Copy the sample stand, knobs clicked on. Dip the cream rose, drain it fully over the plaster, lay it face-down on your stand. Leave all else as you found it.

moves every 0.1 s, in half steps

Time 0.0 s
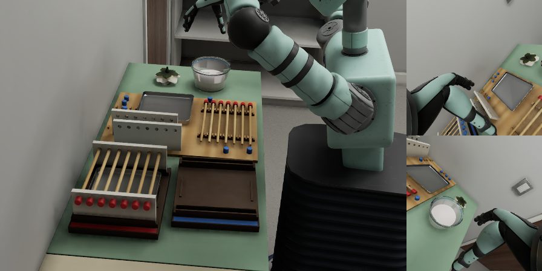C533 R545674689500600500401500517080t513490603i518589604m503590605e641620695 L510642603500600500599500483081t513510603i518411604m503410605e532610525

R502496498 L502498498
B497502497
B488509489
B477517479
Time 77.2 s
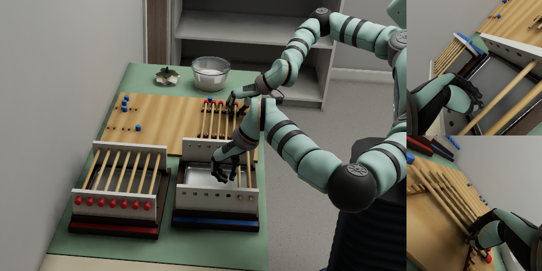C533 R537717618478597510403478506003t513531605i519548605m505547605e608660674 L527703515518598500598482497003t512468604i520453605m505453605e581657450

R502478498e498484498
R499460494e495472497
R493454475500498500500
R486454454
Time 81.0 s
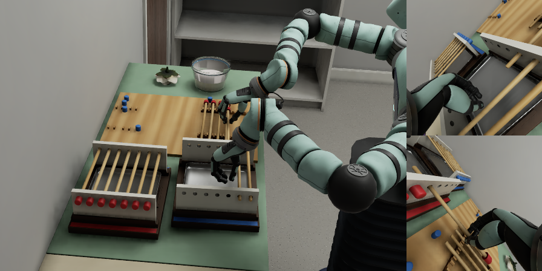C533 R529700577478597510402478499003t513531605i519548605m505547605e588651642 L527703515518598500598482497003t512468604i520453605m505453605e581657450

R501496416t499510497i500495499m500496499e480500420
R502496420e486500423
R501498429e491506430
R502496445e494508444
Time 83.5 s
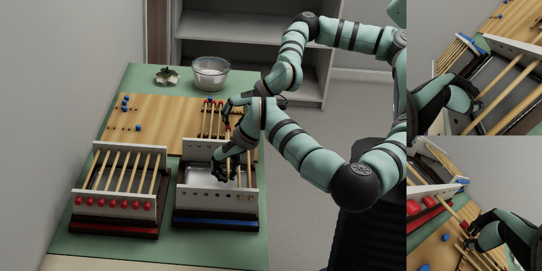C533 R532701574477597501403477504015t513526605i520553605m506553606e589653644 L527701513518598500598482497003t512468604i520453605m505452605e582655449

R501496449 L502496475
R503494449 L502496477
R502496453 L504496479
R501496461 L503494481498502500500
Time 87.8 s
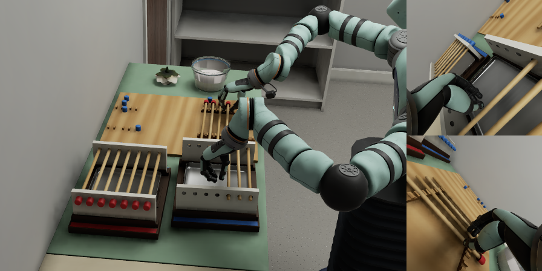C533 R531713618478597509403478507013t513527605i520552605m506552606e606658672 L520703516518598499598482496003t513468605i520453606m505452605e578659453

R502520500
R502510500
hold
hold
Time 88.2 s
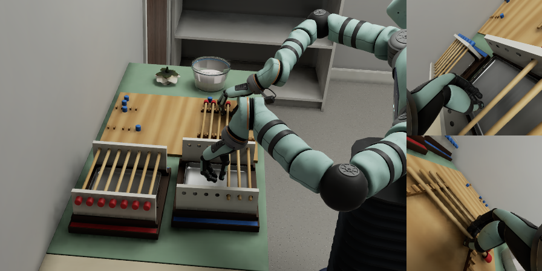C533 R531717618478597509403478506013t513527605i520552605m506552606e606660672 L520703516518598499598482496003t513468605i520453606m505452605e578659453

hold
Rt500506500i500494500m500494500
hold
Rt500506500i500494500m500494500
Rt500501499i499493499m500498499
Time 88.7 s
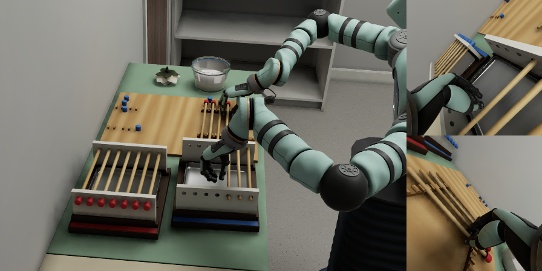C533 R531717618478597509403478506005t513530605i521548606m506548606e606660672 L520703516518598499598482496003t513468605i520453606m505452605e578659453

Rt500506498i499497499m500497498
Rt500510496i499496498m499495497
Rt501512496
hold
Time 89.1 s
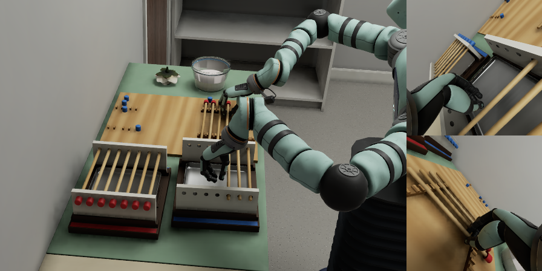C533 R531717618478597509403478506003t513531604i521547605m505547605e606660672 L520703516518598499598482496003t513468605i520453606m505452605e578659453

Rt501510497
hold
hold
R502478498
R499460492
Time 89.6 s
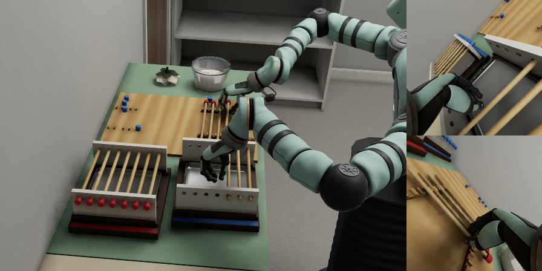C533 R531714617478597509403478507003t513531605i521547605m505547605e606660672 L520703516518598499598482496003t513468605i520453606m505452605e578659453

R491454475e482474481
R483454452500498500500e469474465
R476456437500496500500
R475456429
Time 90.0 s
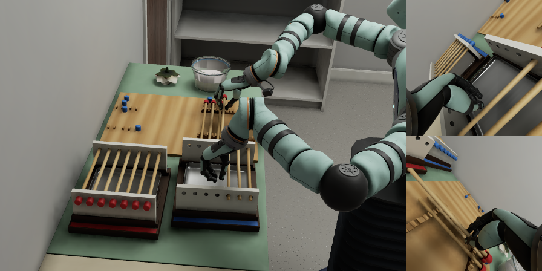C533 R526704606478597509403478505003t513531605i521547605m505547605e600654665 L520703516518598499598482496003t513468605i520453606m505452605e578659453

R477462431500498502500
R483470438500496502500
R491480451
R498490464
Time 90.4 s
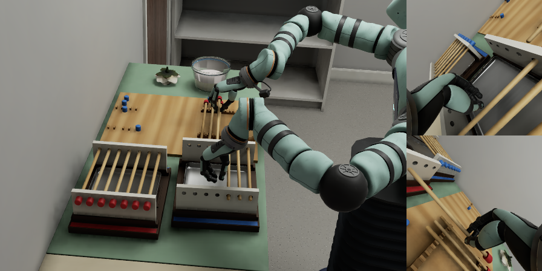C533 R522699593478597509403478503003t513531605i521547605m505547605e593652654 L520703515518598499598482496003t513468605i520453606m505452605e578659453

R501496482
Ri498495498
hold
hold
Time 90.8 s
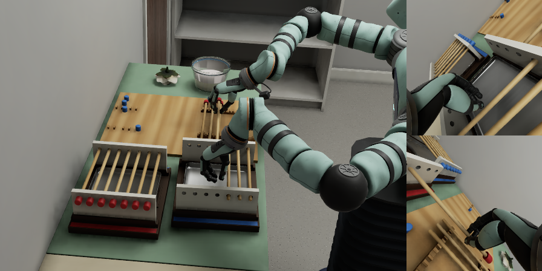C533 R522699592478597509403477503003t513531605i520547605m505547605e592652652 L520703516518598499598482496003t513468605i520453606m505452605e578659453

hold
R506498499
R508500497498498500500
hold
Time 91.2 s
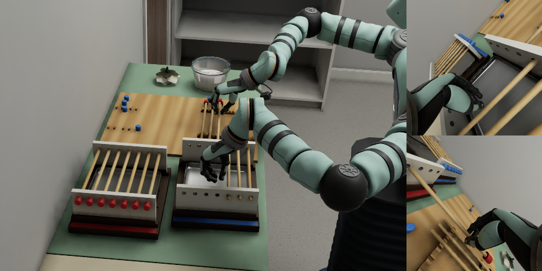C533 R523700591478597508403477502003t513531605i520547605m505547605e592652652 L520703515518598499598482496003t513468605i520453606m505452605e578659453

R504496499
R504496497
R503496495
R501498494
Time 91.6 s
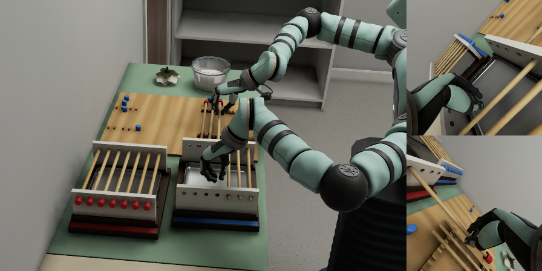C533 R523700590478597508403477502003t513531605i520547605m505547605e592653652 L520703516518598499598482496003t513468605i520453606m505452605e578659453

R501498494
R504496497
hold
hold
hold
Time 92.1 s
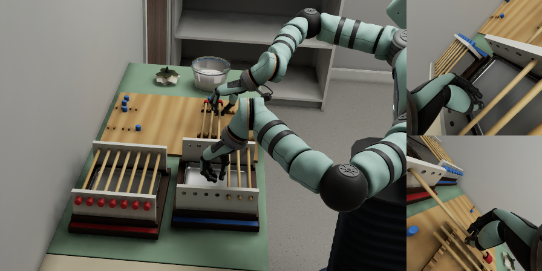C533 R523700589478597507403477502003t513531605i520547605m505547605e592653651 L520703516518598499598482496003t513468605i520453606m505452605e578659453

R501498484e493496483
R501498461
R501496441 L502496500
R501496427
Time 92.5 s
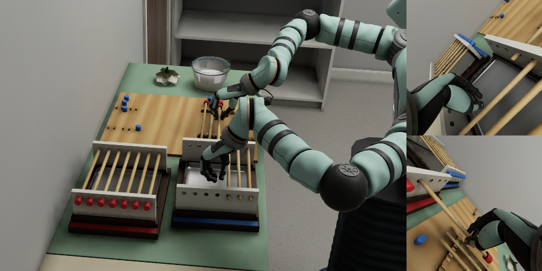C533 R523700581478597508403477502003t513531605i520547605m505547605e589652644 L520703516518598499598482496003t513468605i520453606m505452605e578659453

R500498419
R499498417
R502496420
R501496429
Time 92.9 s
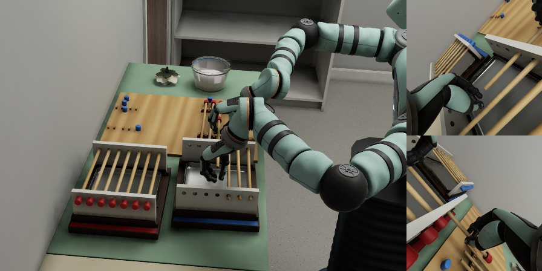C533 R522700563478597508403478502003t513531605i520547605m505547605e585653627 L520703515518598499598482496003t513468605i520453606m505452605e578659453

R502496445e496500444
R502496465
R501496484 L502492502
R502494498t500507498i500497499m500497499 L502490502
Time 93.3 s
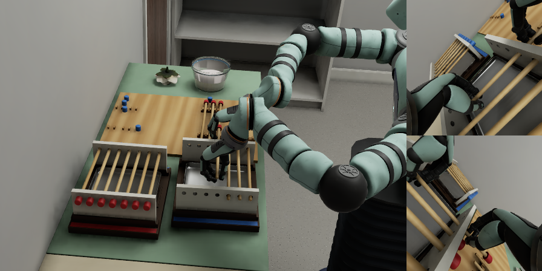C533 R521700554478597508403477503003t513531605i520547605m505547605e584653619 L520703515518598499598482496003t513468605i520453606m505452605e578659453

R505482505t500502500i500499500m500499500 L504490501
R504470511t500499500i500501500m500501500 L504490501
R506474531498500500500t500499500i500501500m500501500
R508484555496500501500t500496500i500505500m500505500
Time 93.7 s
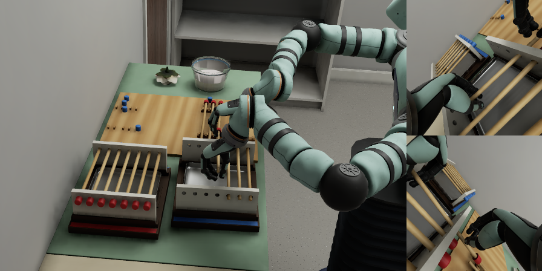C533 R522696557477597507403477502004t512530605i520547605m505547605e585651622 L520701515518598499598482496003t513469605i520453606m505452605e578658453

R507492574492500501500t500495500i500505500m500505500
R509496582492500499500
R511504571494500499500t500498500
R514514552496500499500i500501500e513506550
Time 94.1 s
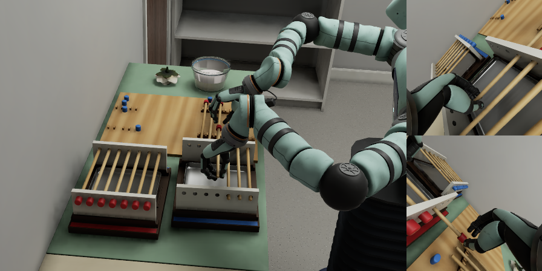C533 R523696573477597502403477503013t512526605i520552605m505552605e587652640 L520701516518598499598482496003t513469605i520453606m505452605e578658453

R514520532
R513522516
R509514506
hold
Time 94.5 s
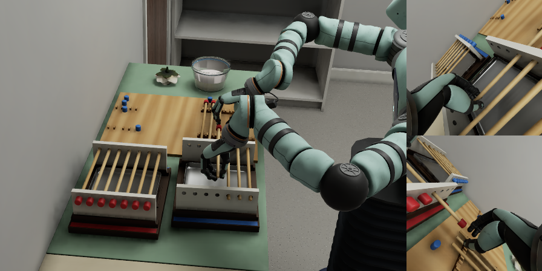C533 R526701577478597501403478504014t512526605i520552605m505552605e589654644 L520701515518598499598482496003t513469605i520453606m505452605e578658453

hold
hold
R502496487 L503496491
R501496471 L503496481
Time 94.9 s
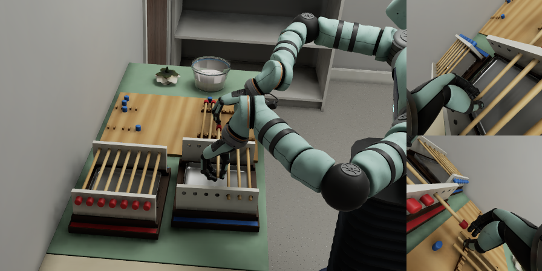C533 R525701575478597501403478504014t512526605i520552605m505552605e588654643 L520701514518598499598482496003t513469605i520453606m505452605e578658452

R500496457 L502496475
R501496449 L502496475
R503496449 L502496477
R502494453 L502496479
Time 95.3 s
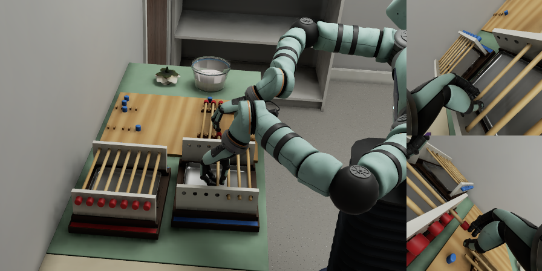C533 R525701564478598501403478504014t512526605i520552605m505552605e586654634 L520701508518598499598482496003t513469605i520453606m505452605e582657449

R501496461 L502496479
R502496467 L503496481
R503496471 L503496491
R502496475
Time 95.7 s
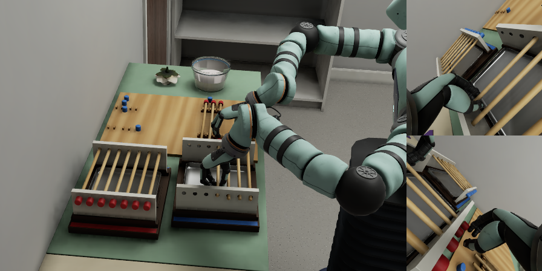C533 R525700556478598501403478504014t512526605i520552605m505552605e585655626 L520701505518598499598482496003t513469605i520453606m505452605e584656447

R501496486 L502496502
hold
hold
hold
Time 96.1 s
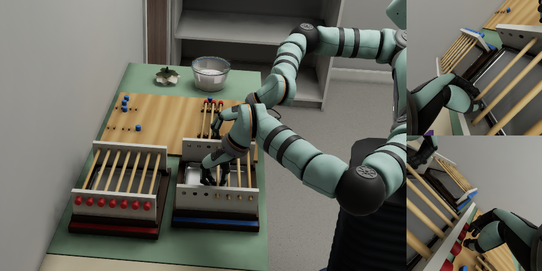C533 R525700555478597501403478504014t512526605i520552605m505552605e585655624 L520701505518598499598482496003t513469605i520453606m505452605e584656447

L502496502502500502500
R503496504 Lt500502500i500497500m500498500
R502486514 L502496500500500500500t500504500i500496500m500496500
R503474530t500501500 L500496502
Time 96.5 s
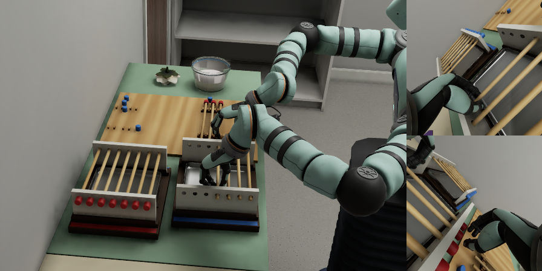C533 R525699557478597501403478504014t512526605i520552605m505552605e585654625 L520701505517598500598483496008t513471605i520451605m505450605e584656447

R505474550e505480542 L501496504498500500500
R504480566502502500500 L502494502
R502496581 L504480501
R503512587504502499500 L503466504
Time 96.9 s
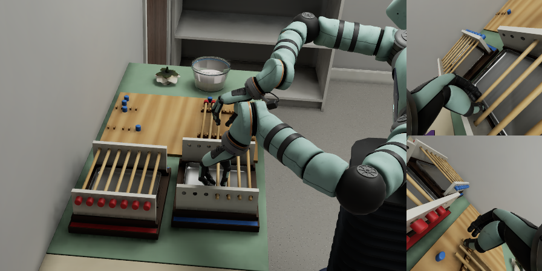C533 R525697572478597502403478504013t512526605i520552605m505552605e587651638 L520699505517599499598483496011t513472605i520449606m505448605e584655447

R502520591 L496464513
R502520591504502499500 L488470524
R502520591504502499500 L479484540
R502520589504504499500e529508558 L475500551t500496500i500504500m500502500
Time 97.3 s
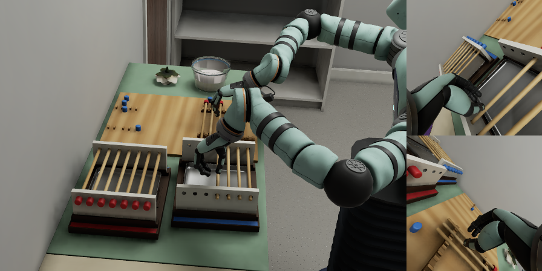C533 R525702593478597505403478505013t512526605i520552605m505552605e592654653 L516695512517598499598482496011t513472605i520449606m505448605e579655452

R502520589e532506555 L483518540t500496499i499502499m500501500
R504518589504502501500e534508555 L493532519t501490497i499505498m500504499
R505516582504502501500e533508547 L499534506502500502500t500498500i500501500m500503500
R503516573504502499500 L502528502t501494498i500503499m500503499
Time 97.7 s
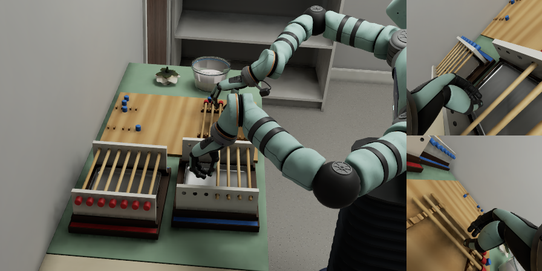C533 R525707612478597508403477506013t512526605i520552605m505552605e600655666 L514702516517599500598483496001t513466604i520453605m505452605e575660456

R502510555 L504514499t501489496i499506498m500505498
R503508538 Lt500501500i499500500m500501500
R504502520 Lt500496498i499502499m500503499
R503498506 Lt500506502i500497501m500498501
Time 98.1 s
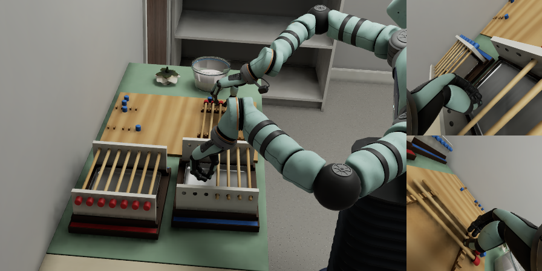C533 R525709619478597509403477506013t512526605i520552605m505552605e604656671 L514703516517599500598483496000t513463602i519455604m505455604e576661455

Lt500499500i500501500m500501500
Lt500498500
Lt501491497i500504499m500504499
L502496502t500505502i501499501m500498501
Lm500498501
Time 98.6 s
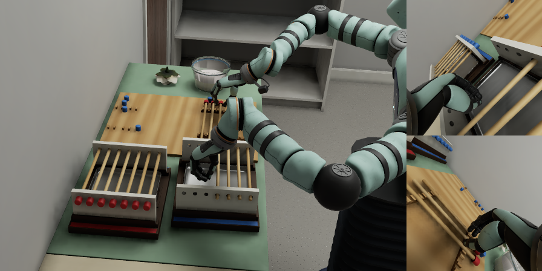C533 R525709619478597509403477506013t512526605i520552605m505552605e604656671 L514703516517599500598483496000t513463603i520454605m505455604e575661455

hold
hold
R502510500
R502524500
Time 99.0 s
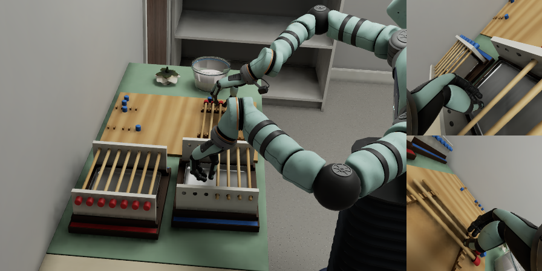C533 R525710619478597509403478506013t512526605i520552605m505552605e604657671 L514703516517599500598483496003t513468605i520453606m505453605e575661455

R502528500
R502528500
R502518500
R502510500
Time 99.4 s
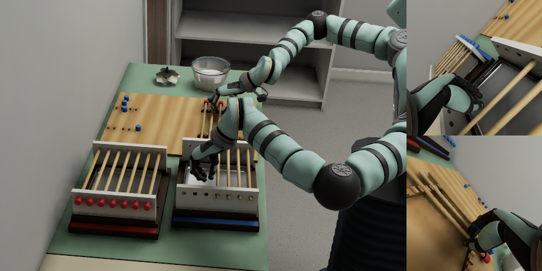C533 R525716618478597509403478506013t512526605i520552605m505552605e604661670 L514703516517599500598483496003t513468605i520453606m505453605e575661455

hold
R502498502
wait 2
Rt500504500i500498500m500497500
Rt500506500i500495500m500495500
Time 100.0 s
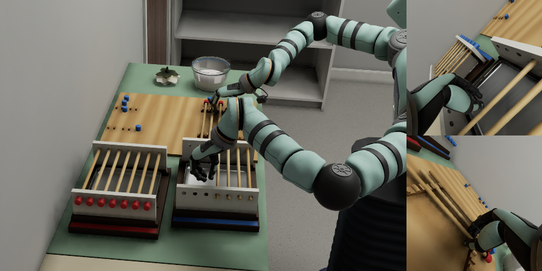C533 R525717618478597509403478506012t512527605i520552605m505552605e604662670 L514703516517599500598483496003t513468605i520453606m505453605e575661455

Rt500506500m500495500
Rt500506500i500495500m500494500
Rt500501499i500495500m500499499
Rt501505498i500499499m500498498
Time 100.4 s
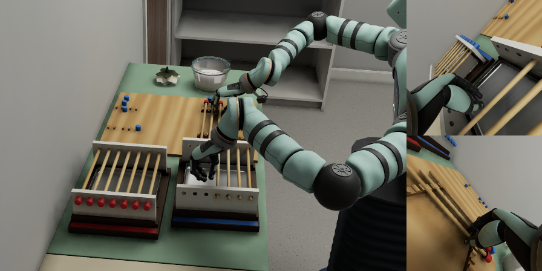C533 R525717618478597509403477506005t512530606i520548606m505548606e604662670 L514703516517599500598483496003t513469605i520453606m505453605e575661455

Rt501509497i499497499m500497498
Rt501512496i499498498m500496498
Ri499497499
Rt501510497
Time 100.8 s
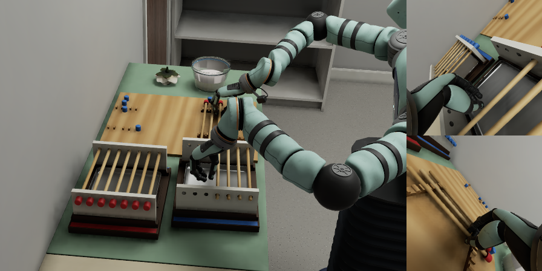C533 R525717618478597509403478506004t513532605i520548605m505548605e604662670 L514703516517599500598483496003t513468605i520453606m505453605e575661455

Ri499496498
hold
hold
R502478498
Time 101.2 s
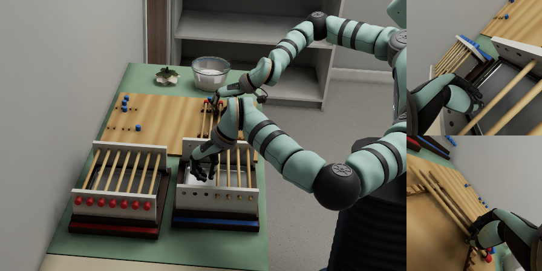C533 R525717618478597509403478506003t513532605i520548605m505548605e604662670 L514703516517599500598483496003t513468605i520453606m505453605e575661455

R501460492
R491454473
R481454453500498500500e469476463
R476456435e462476450
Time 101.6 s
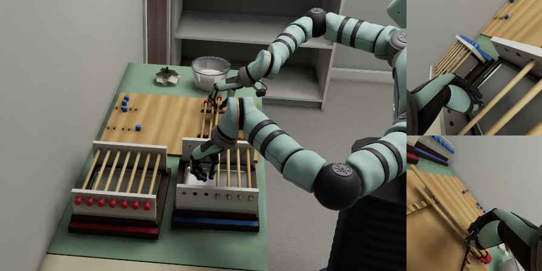C533 R522708612478597509403478506003t513532605i520548605m505548605e600657666 L514703516517599500598483496003t513469605i520453606m505453605e575661455

R473458428500496500500e461482442
R475462431
R483468440500498502500
R491480453
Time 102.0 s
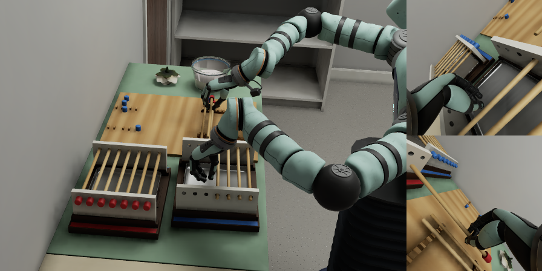C533 R517700597478597509403478504003t513532605i520548605m505548605e593653654 L514703516517599500598483496003t513469605i520453606m505453605e575661455

R498490464
R502496479
hold
hold
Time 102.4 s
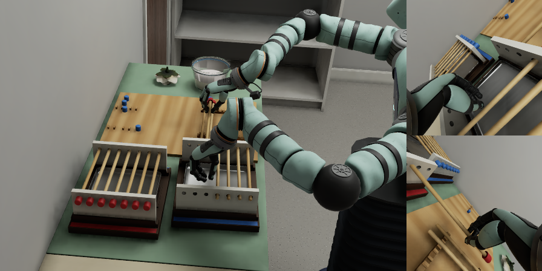C533 R516699592478597509403477504003t513532605i520548605m505548605e591653649 L514703516517599500598483496003t513469605i520453606m505453605e575661455

hold
hold
R504498499502498500500
R508500497506496501500
hold
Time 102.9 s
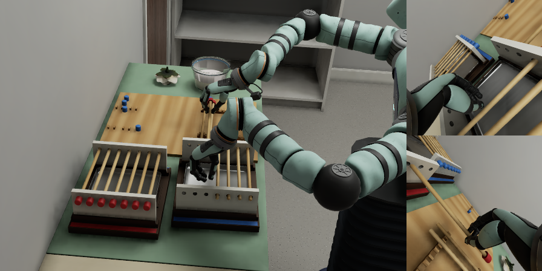C533 R516700592477597511403477501003t513532605i520548605m505548605e591653649 L514703516517599500598483496003t513469605i520453606m505453605e575661455

hold
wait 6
R504498501
R504498499
R503498495
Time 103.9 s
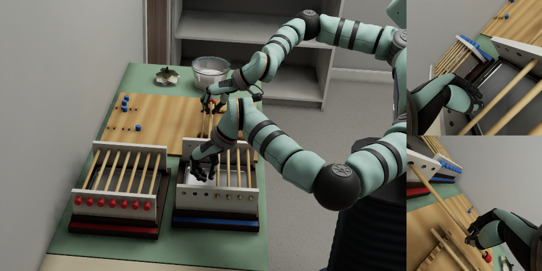C533 R517700591477597511403477501003t513532605i520548605m505548605e591653649 L514703516517599500598483496003t513469605i520453606m505453605e575661455

R503496493
R501496494
hold
hold
hold
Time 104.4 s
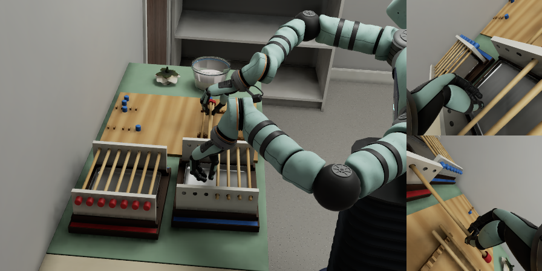C533 R516700590477597511403477501003t513532605i520548605m505548605e590653648 L514703516517599500598483496003t513469605i520453606m505453605e575661455

R503498508
R504498511
R503496508
R502494502
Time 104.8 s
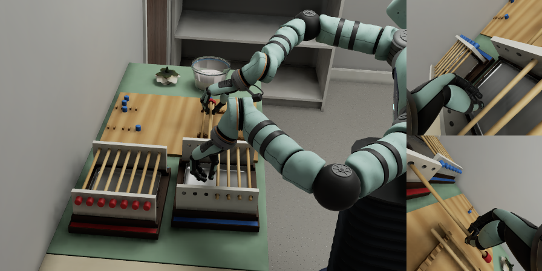C533 R517700591477597511403477501003t513532605i520548605m505548605e591653649 L514703516517599500598483496003t513469605i520453606m505453605e575661455

hold
hold
hold
R503496504
R503496506
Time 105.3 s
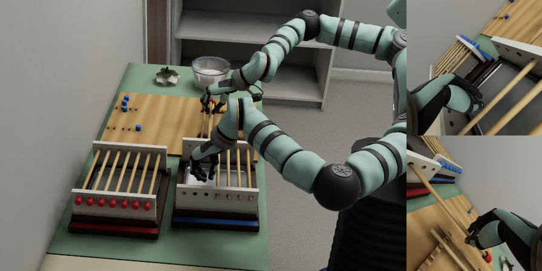C533 R516700591477597511403477501003t513532605i520548605m505548605e591653649 L514703516517599500598483496003t513469605i520453606m505453605e575661455

hold
hold
R504498499
R503498495
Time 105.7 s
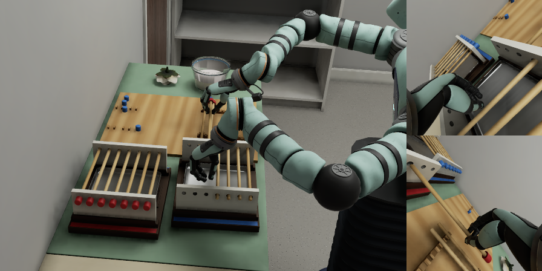C533 R517700591477597511403477501003t513532605i520548605m505548605e591653649 L514703516517599500598483496003t513469605i520453606m505453605e575661455

R503496493
R503496493
hold
Rt500509497i500497499
hold
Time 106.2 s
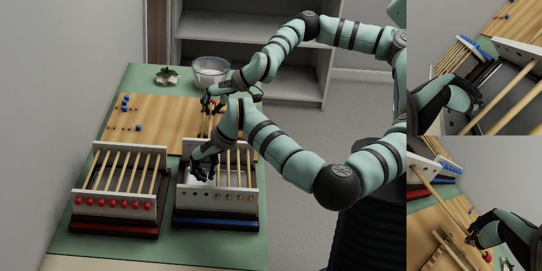C533 R517700590477597511403477501003t513532605i520548605m505548605e590653648 L514703516517599500598483496003t513469605i520453606m505453605e575661455

hold
R501496484
R501498463
R501498441 L502496500
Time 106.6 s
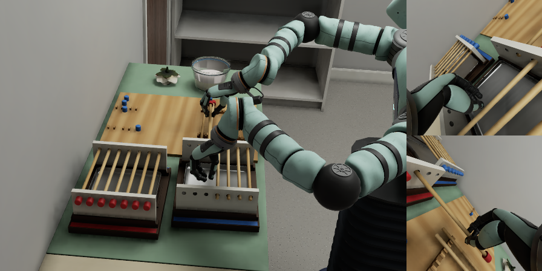C533 R516700586477597511403477501004t512532605i520548605m505548605e589654644 L514703516517599500598483496003t513469605i520453606m505453605e575661455

R501496425e482500436
R501496416e482498424
R501496416e486504421
R500498421e492508424
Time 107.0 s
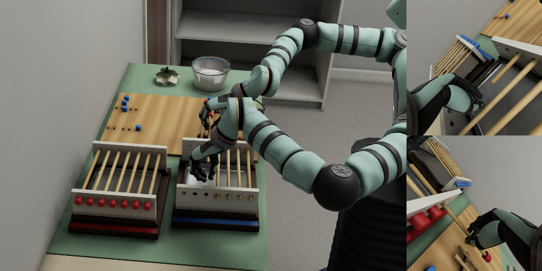C533 R516700568477597511403477501004t512532605i520548605m505548605e585654628 L514703516517599500598483496003t513469605i520453606m505453605e575661455

R501496429e497506429
R502496445
R503498463
R503498483 L502494502
